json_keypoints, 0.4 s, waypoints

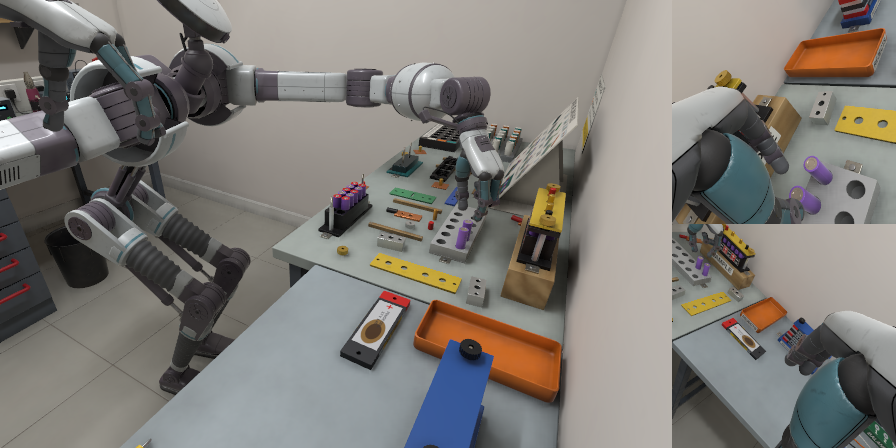R 341 -542 1161, 1 0 -100, 100 1 1, 119, tips 21 -14 152, 30 130 154, 6 130 155. L 886 -147 910, 1 0 -100, -53 85 0, 17, tips 22 -32 153, 23 -84 155, 9 -54 93. Base. Camera 733 -971 1296, -16 86 -49, 98 20 2
{"right": {"points": [339.7, -542.5, 1281.0, 271.0, -543.0, 1160.6, 410.0, -541.7, 1161.5], "thumb": [21.3, -13.6, 151.9], "index": [29.9, 129.6, 153.6], "middle": [5.7, 130.3, 154.5]}, "left": {"points": [885.1, -147.6, 1029.8, 876.2, -131.5, 909.8, 895.8, -162.7, 909.8], "thumb": [21.9, -32.1, 153.2], "index": [22.9, -84.4, 155.1], "middle": [8.8, -54.2, 92.9]}, "base": [0.0, 0.0, 0.000]}

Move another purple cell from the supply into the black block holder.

{"right": {"points": [339.7, -542.2, 1280.8, 271.0, -542.7, 1160.3, 410.0, -541.4, 1161.3], "thumb": [21.2, -13.5, 151.9], "index": [30.0, 129.5, 153.6]}, "left": {"points": [884.3, -147.0, 997.8, 875.4, -130.8, 877.8, 895.1, -162.1, 877.8], "thumb": [22.1, -32.6, 153.2], "index": [22.9, -84.3, 155.1], "middle": [8.8, -54.2, 93.0]}, "base": [0.1, 0.1, 0.000]}
